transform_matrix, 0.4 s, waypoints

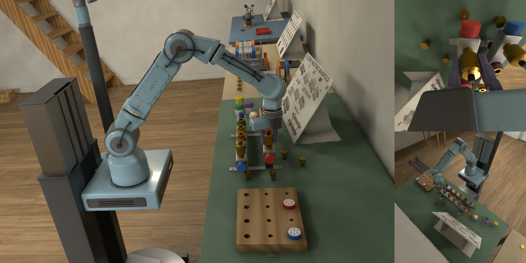R 605 3 961, 0 1 -100, -96 -29 0, 30. Base. Camera 536 -1172 1591, -15 89 -44, 99 11 -11
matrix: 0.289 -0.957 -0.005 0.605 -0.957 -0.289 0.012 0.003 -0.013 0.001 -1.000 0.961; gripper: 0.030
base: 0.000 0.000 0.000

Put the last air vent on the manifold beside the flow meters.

matrix: -0.603 -0.797 -0.012 0.602 -0.798 0.603 0.002 -0.009 0.006 0.011 -1.000 0.958; gripper: 0.000
base: 0.000 0.001 0.000
